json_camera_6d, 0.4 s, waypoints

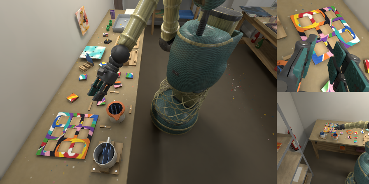R -208 15 650, -54 82 16, -69 -55 46, 32. Base. Camera 682, 1 -65 -76
{"arm": {"position": [-0.208, 0.015, 0.650], "rotation": [-0.471, -0.140, -0.871, -0.695, -0.550, 0.464], "gripper": 0.032}, "base": [0.000, 0.000, 0.000]}

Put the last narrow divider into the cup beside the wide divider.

{"arm": {"position": [-0.246, -0.059, 0.717], "rotation": [-0.591, -0.260, -0.763, -0.440, -0.689, 0.576], "gripper": 0.038}, "base": [0.000, 0.000, 0.001]}
